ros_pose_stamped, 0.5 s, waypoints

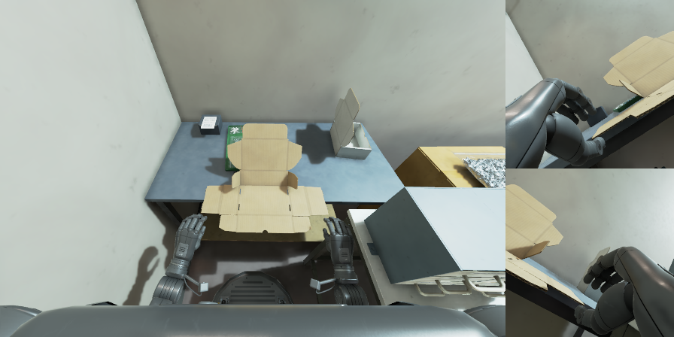R 313 -284 25, 88 -2 -47, 47 -1 88, 33, tips 15 23 124, 21 71 125, 4 71 125, -12 71 122, -27 74 109. L 322 193 24, 86 -20 -47, -46 11 -88, 33, tips 15 -23 124, 21 -71 125, 4 -70 125, -13 -71 122, -28 -74 109. Base. Head 0 50. Camera 64 0 664, 65 0 -76, 0 -100 0
right_pose: {position: {x: 0.3131, y: -0.2838, z: 0.0246}, orientation: {x: 0.613, y: 0.599, z: 0.361, w: 0.367}}
right_gripper: {position: 0.0334}
right_thumb: {thumb_x: 0.0149, thumb_y: 0.0226, thumb_z: 0.1239}
right_index: {index_x: 0.0209, index_y: 0.0712, index_z: 0.1247}
right_middle: {middle_x: 0.0040, middle_y: 0.0709, middle_z: 0.1251}
right_ring: {ring_x: -0.0125, ring_y: 0.0714, ring_z: 0.1218}
right_little: {little_x: -0.0269, little_y: 0.0738, little_z: 0.1091}
left_pose: {position: {x: 0.3219, y: 0.1930, z: 0.0243}, orientation: {x: -0.533, y: 0.673, z: -0.400, w: 0.321}}
left_gripper: {position: 0.0332}
left_thumb: {thumb_x: 0.0151, thumb_y: -0.0226, thumb_z: 0.1239}
left_index: {index_x: 0.0211, index_y: -0.0712, index_z: 0.1250}
left_middle: {middle_x: 0.0040, middle_y: -0.0704, middle_z: 0.1250}
left_ring: {ring_x: -0.0128, ring_y: -0.0713, ring_z: 0.1217}
left_little: {little_x: -0.0277, little_y: -0.0737, little_z: 0.1090}
base: {forward: 0.0000, left: 0.0000, turn_left: 0.000}
head: {pan: 0.000, tilt: 0.872}

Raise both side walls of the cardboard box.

right_pose: {position: {x: 0.3540, y: -0.2869, z: 0.0088}, orientation: {x: 0.586, y: 0.576, z: 0.399, w: 0.407}}
right_gripper: {position: 0.0296}
right_thumb: {thumb_x: 0.0149, thumb_y: 0.0245, thumb_z: 0.1239}
right_index: {index_x: 0.0209, index_y: 0.0709, index_z: 0.1252}
right_middle: {middle_x: 0.0040, middle_y: 0.0678, middle_z: 0.1250}
right_ring: {ring_x: -0.0125, ring_y: 0.0689, ring_z: 0.1217}
right_little: {little_x: -0.0274, little_y: 0.0702, little_z: 0.1090}
left_pose: {position: {x: 0.3632, y: 0.1911, z: 0.0088}, orientation: {x: -0.524, y: 0.635, z: -0.438, w: 0.361}}
left_gripper: {position: 0.0288}
left_thumb: {thumb_x: 0.0151, thumb_y: -0.0236, thumb_z: 0.1239}
left_index: {index_x: 0.0211, index_y: -0.0697, index_z: 0.1250}
left_middle: {middle_x: 0.0040, middle_y: -0.0689, middle_z: 0.1249}
left_ring: {ring_x: -0.0128, ring_y: -0.0688, ring_z: 0.1217}
left_little: {little_x: -0.0277, little_y: -0.0699, little_z: 0.1090}
base: {forward: 0.0000, left: 0.0001, turn_left: 0.000}
